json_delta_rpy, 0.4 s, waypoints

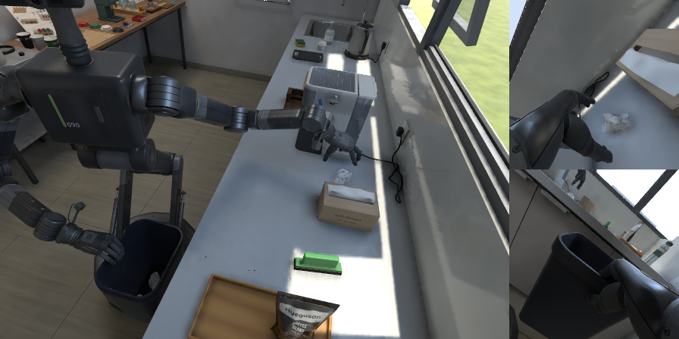R 266 59 682, 5 42 -91, 11 90 42, 0, tips 15 38 124, 20 54 125, 3 53 125, -12 54 119, -27 61 108. L -47 831 901, -16 21 -96, -22 -96 -17, 96, tips 15 9 124, 23 -102 126, 6 -103 125, -10 -40 66, -21 -39 60. Base. Camera 764 475 1583, -73 3 -68, -2 100 7

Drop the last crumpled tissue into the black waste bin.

{"right": {"position": {"x": -0.4, "y": 0.3, "z": 2.0}, "rotation": {"roll": 0.8, "pitch": -0.2, "yaw": 0.0}, "thumb": {"thumb_x": 2.4, "thumb_y": 33.0, "thumb_z": -17.0}, "index": {"index_x": 0.2, "index_y": -13.6, "index_z": -5.7}, "middle": {"middle_x": 1.9, "middle_y": -11.1, "middle_z": -6.2}, "ring": {"ring_x": 0.2, "ring_y": -1.7, "ring_z": -0.7}, "little": {"little_x": 0.1, "little_y": 0.0, "little_z": 0.0}}, "left": {"position": {"x": -0.3, "y": 3.4, "z": -5.4}, "rotation": {"roll": -0.7, "pitch": 0.1, "yaw": 0.0}, "grip": 0.97, "thumb": {"thumb_x": 0.0, "thumb_y": -5.0, "thumb_z": 1.0}, "index": {"index_x": 1.0, "index_y": 0.0, "index_z": 0.0}, "middle": {"middle_x": 0.0, "middle_y": 3.0, "middle_z": 0.0}, "ring": {"ring_x": -0.1, "ring_y": -0.5, "ring_z": -0.9}, "little": {"little_x": -0.2, "little_y": -0.4, "little_z": -0.4}}, "base": {"forward": -0.1, "left": -0.1, "turn_left": 0.0}}
